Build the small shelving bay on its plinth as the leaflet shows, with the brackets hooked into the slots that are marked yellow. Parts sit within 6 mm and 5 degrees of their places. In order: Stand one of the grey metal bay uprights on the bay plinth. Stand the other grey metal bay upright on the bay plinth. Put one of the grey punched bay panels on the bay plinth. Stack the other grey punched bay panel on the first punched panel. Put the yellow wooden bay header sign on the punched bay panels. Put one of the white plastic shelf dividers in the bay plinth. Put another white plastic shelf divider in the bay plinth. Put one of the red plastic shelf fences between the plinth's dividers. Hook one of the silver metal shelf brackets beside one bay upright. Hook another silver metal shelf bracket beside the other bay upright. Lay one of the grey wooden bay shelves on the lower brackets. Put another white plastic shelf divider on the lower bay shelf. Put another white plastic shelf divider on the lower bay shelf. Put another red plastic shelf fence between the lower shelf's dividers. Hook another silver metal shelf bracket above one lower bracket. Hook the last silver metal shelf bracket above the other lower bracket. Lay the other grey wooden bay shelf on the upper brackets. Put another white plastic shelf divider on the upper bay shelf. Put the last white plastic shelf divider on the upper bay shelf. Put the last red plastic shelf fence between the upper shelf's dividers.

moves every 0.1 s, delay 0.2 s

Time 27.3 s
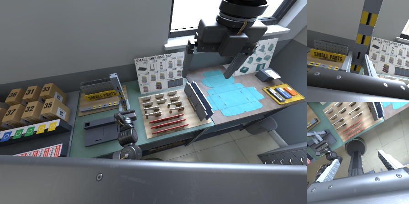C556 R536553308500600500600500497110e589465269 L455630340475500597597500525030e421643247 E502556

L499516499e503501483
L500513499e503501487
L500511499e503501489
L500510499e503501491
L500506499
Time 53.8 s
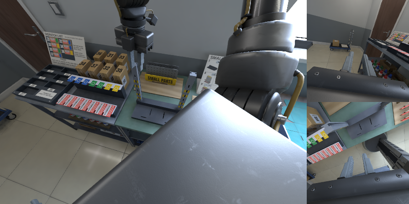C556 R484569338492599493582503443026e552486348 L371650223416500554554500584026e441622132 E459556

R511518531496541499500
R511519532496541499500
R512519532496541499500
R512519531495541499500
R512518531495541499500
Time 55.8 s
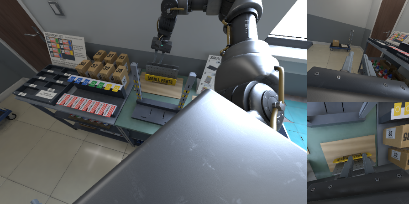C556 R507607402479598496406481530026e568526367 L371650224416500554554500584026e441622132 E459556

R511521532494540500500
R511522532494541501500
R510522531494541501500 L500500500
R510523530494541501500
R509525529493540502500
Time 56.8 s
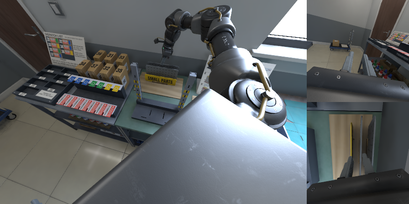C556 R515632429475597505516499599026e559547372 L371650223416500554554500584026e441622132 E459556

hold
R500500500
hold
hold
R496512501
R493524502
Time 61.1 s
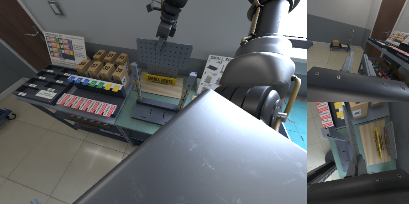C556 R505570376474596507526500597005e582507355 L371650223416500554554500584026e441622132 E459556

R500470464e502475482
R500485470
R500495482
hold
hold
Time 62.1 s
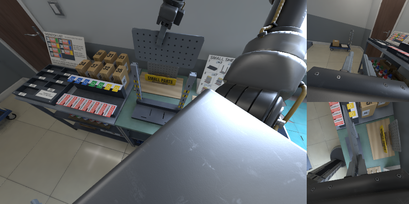C556 R505556358475597507526500596005e583498348 L371650223416500554554500584026e441622132 E459556

R496515499
R496517499
R498514500
R500512500
R501511499
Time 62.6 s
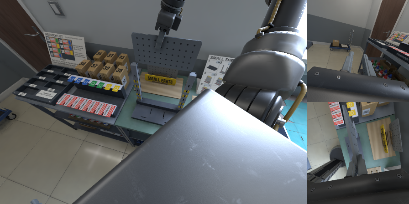C556 R504561358475597507526500596005e583500350 L371650223416500554554500584026e441622132 E459556

R501507499
hold
hold
hold
hold
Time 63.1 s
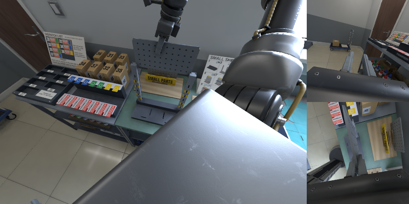C556 R504565358475597507526500596005e583502351 L371650223416500554554500584026e441622132 E459556

R500515500
R500531500e499512508
R500544500e498517511
R500546500
R500547499
R500547499
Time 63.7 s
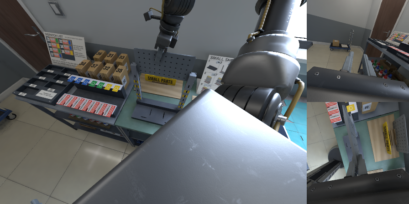C556 R504579358475597507526500596005e582508355 L371650223416500554554500584026e441622132 E459556

R500547499
R500548499e494530515
R501548500e493531514
R501548500e494534513
R501547500500499500500e494532511
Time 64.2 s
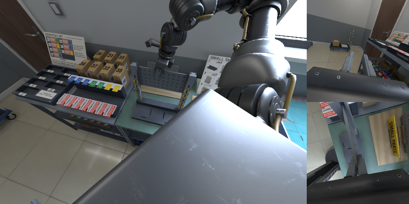C556 R504603358475597507526500596005e579521362 L371650223416500554554500584026e441622132 E459556

R500547499e492530510
R500547499e492529509
R500547499e493534508
R500542500e495531506
R500534500
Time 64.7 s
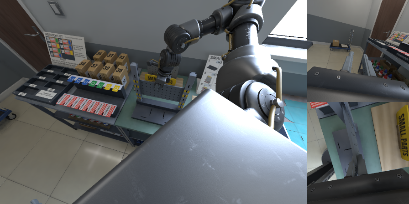C556 R504627358475597507526499597005e575537367 L371650223416500554554500584026e441622132 E459556

R500523499
R500514499
R500506499
hold
hold
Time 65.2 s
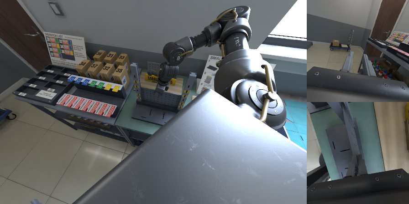C556 R504638358475596507526499597005e574544368 L371650224416500554554500584026e441622132 E459556

hold
R500501499499500499521
hold
hold
R500500500500500500500
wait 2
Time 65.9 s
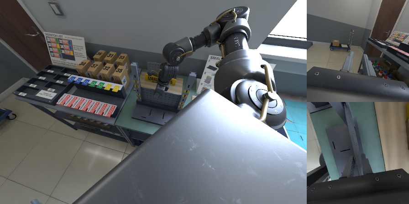C556 R504638357475597507526500597026e574545368 L371650224416500554554500584026e441622132 E459556

R500500500
hold
hold
R500486500
R500471500
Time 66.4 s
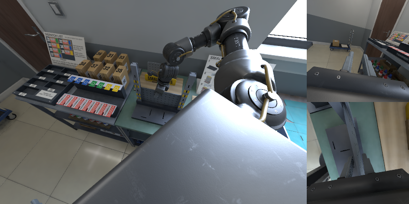C556 R504638358475597507526500597026e574545368 L371650223416500554554500584026e441622132 E459556

R500460501500501499500
R502457502499503498500
R508454510498508495500
R516451519497512493500e508469491
R523453528496514493500
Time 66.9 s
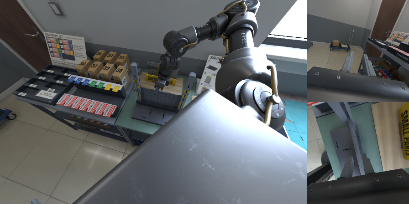C556 R504623358477597507528500596026e577535367 L371650224416500554554500584026e441622132 E459556

R527457533496514494500
R531464537496514495500e517483488
R532470541497512496500e515486489
R532481546498510498500e514496492
R530492550499508499500e510503496
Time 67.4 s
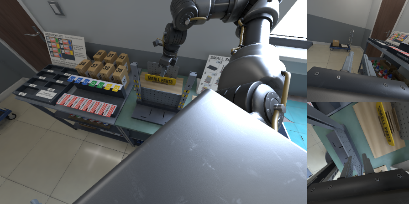C556 R516602373487599505549502587026e585525361 L371650223416500554554500584026e441622132 E459556

R526505554500506501500
R520515554501503502500
R513524555502500503500
R506528555503498504500
R499531554504495505500
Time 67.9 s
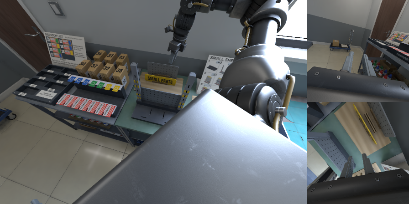C556 R529603400485599504557505582026e587529361 L371650223416500554554500584026e441622132 E459556

R494531553505493506500
R490531553506491507500e475523514
R488532552507489508500
R485535549507487509500
R483536546508485509500
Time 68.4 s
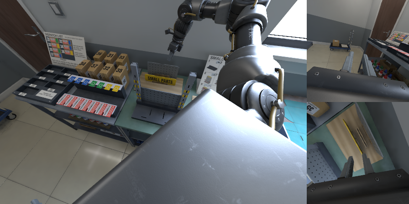C556 R527616423476597508548505588026e575537368 L371650224416500554554500584026e441622132 E459556

R484539536508485509500
R486538524507486508500
R492526512505491505500
hold
hold
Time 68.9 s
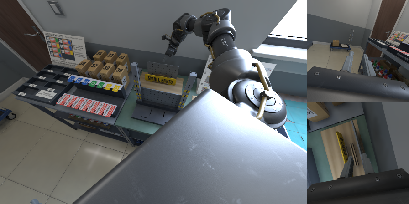C556 R519633440460591509526501597026e559551372 L371650223416500554554500584026e441622132 E459556

R501500500
hold
R500501500500500500500
hold
R498506501
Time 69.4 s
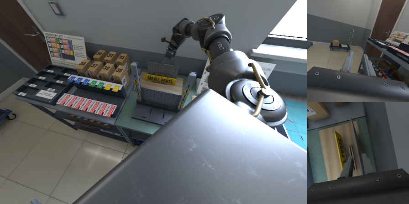C556 R519634441459591510524500597026e560551372 L371650224416500554554500584026e441622132 E459556

R492517502
R487527503
R485532504
R486530504
R489525503
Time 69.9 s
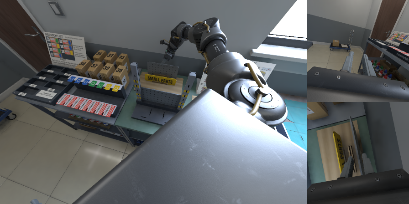C556 R516642442459591510524500597026e552558373 L371650224416500554554500584026e441622132 E459556

R493516502
hold
hold
hold
R500500500500500500474
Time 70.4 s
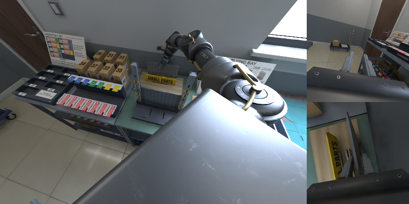C556 R512651443459591510524500597026e545566372 L371650223416500554554500584026e441622132 E459556

hold
hold
hold
hold
hold
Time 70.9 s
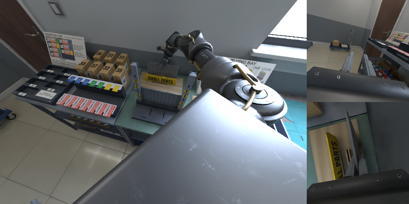C556 R512651443459591510524500597005e545566372 L371650223416500554554500584026e441622132 E459556

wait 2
R500487500
R500474500
R500463499
R500459496500500500500
R499454490e527462499
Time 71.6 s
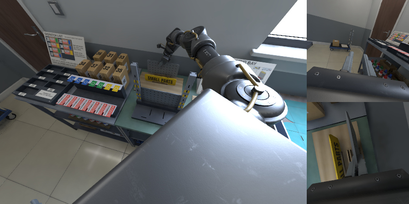C556 R512643442459591510524500597005e549559372 L371650223416500554554500584026e441622132 E459556

R498449483e535459497
R497448474499500500500e538461493
R496450468e539467491
R496453464e535471489
R496455462499500500500
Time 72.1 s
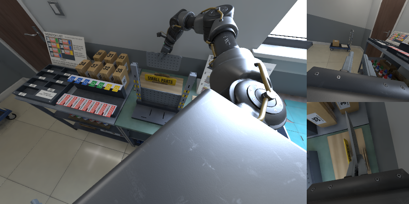C556 R511620433459591510525500597005e565541370 L371650223416500554554500584026e441622132 E459556

R496457460
R495458459
R496459457
R496460457
R496461456
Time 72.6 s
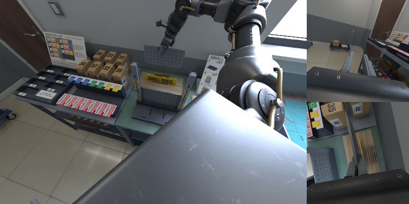C556 R509599414459591510525500597005e581532364 L371650223416500554554500584026e441622132 E459556

R495461456
R496462456e510485491
R496461456e509481490
R496462455499500500500e508476488
R496462455e505474488
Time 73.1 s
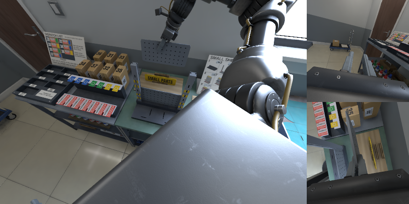C556 R507580393459591510525500597005e589526359 L371650223416500554554500584026e441622132 E459556

R496462455e505470486
R496462455e504471486
R495462454500500500500
R495465455
R495476460
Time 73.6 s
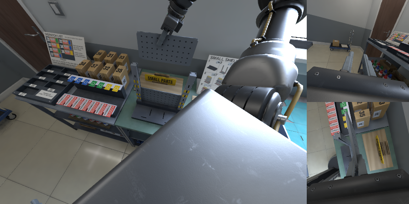C556 R505560369459591511526500597005e592514352 L371650223416500554554500584026e441622132 E459556

R496489468
R497498481499500500500
hold
hold
hold
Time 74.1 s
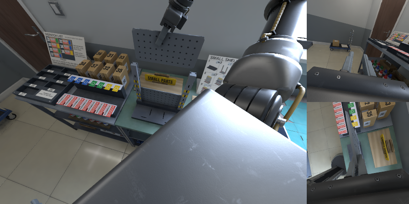C556 R504556358459591511526500597005e591509350 L371650224416500554554500584026e441622132 E459556

hold
hold
hold
R500499500
R499499500
R499498499
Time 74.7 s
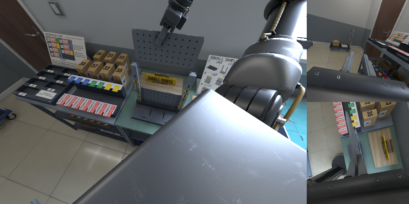C556 R504556358459591511526500597005e591509350 L371650223416500554554500584026e441622132 E459556

hold
hold
hold
hold
R499508500
R497515500
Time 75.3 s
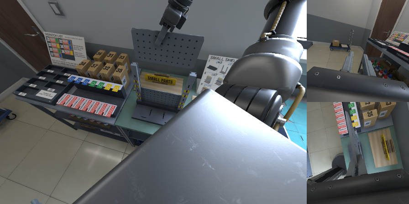C556 R503555358459591511526500597005e591509350 L371650223416500554554500584026e441622132 E459556

R498517499
R499514500
R500512499
R500511499
hold
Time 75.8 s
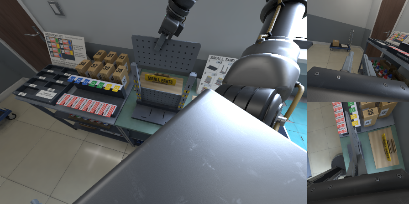C556 R503563358459591511526500597005e591512352 L371650223416500554554500584026e441622132 E459556

R500502500
hold
hold
R500513500
R500527500e501511504
R501539500e502515505
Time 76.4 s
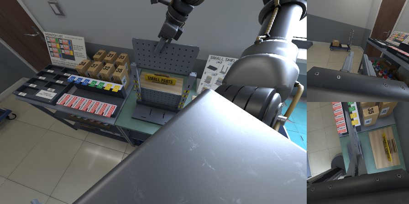C556 R502564358459591511526500597005e591514353 L371650223416500554554500584026e441622132 E459556

R500541500
R501544499
R500543499
R500543499
R500541499
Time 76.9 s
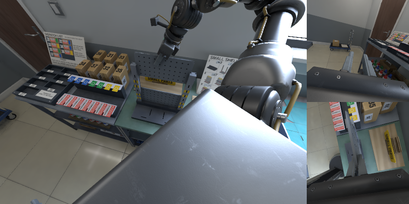C556 R502584358459591511526500597005e591523356 L371650223416500554554500584026e441622132 E459556

R501536499
R501528500
R500518500e497505502
R500512500
R500505499
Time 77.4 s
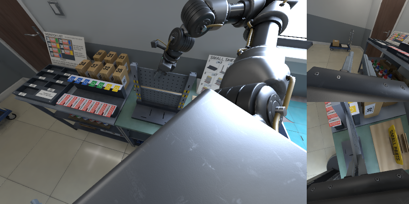C556 R503602358459591511526500597005e590530359 L371650223416500554554500584026e441622132 E459556

hold
hold
R500500500
hold
R500500500500500500521
hold
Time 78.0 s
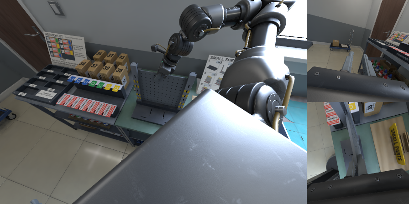C556 R503604358459591511526500597005e590530359 L371650223416500554554500584026e441622132 E459556

hold
hold
hold
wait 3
R499486500
R500471500
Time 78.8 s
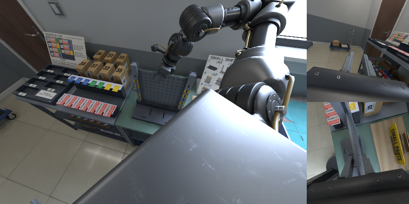C556 R503604358459591511526500597026e590530359 L371650223416500554554500584026e441622132 E459556

R500460500
R500462504500500499500
R501477521
R502497540499501498500e499498500
R504517550498501497500e496506504
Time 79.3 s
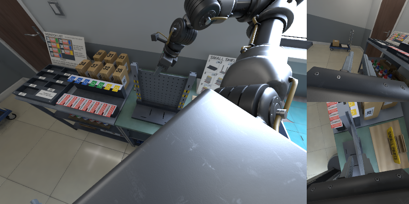C556 R502589360459591511526500597026e591525358 L371650224416500554554500584026e441622132 E459556

R504530551498500497500e492508507
R505538547499500497500e490517510
R505539545500500497500e489519511
R505541543500500497500
R506542543500500497500
